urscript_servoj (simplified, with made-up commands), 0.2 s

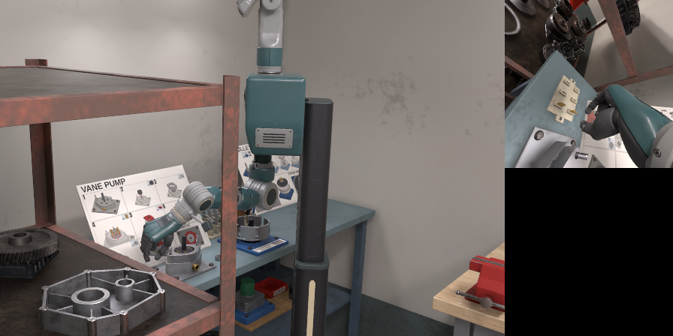R joints -1 7 -55 110 -27 -69 12, 371 104 78, 29 -24 -93, 77 64 7, 6, tips 15 32 124, 16 62 125, 6 44 74, -10 40 65, -21 39 59. Torso joints 899. Base. Camera 49 1605 706, 3 -97 -23, -100 -3 3
servoj([-0.0174, 0.1150, -0.9643, 1.9169, -0.4765, -1.1985, 0.2070])
rq_move(239)
set_thumb([0.015, 0.032, 0.124])
set_index([0.016, 0.062, 0.125])
set_middle([0.006, 0.044, 0.074])
set_ring([-0.010, 0.040, 0.065])
set_little([-0.021, 0.039, 0.059])
set_torso([0.899])
set_base([0.000, 0.000, 0.0000])

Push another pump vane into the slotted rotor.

servoj([0.0317, 0.1285, -0.9609, 1.8386, -0.3855, -1.1080, 0.1747])
rq_move(238)
set_index([0.015, 0.062, 0.125])
set_ring([-0.010, 0.040, 0.066])
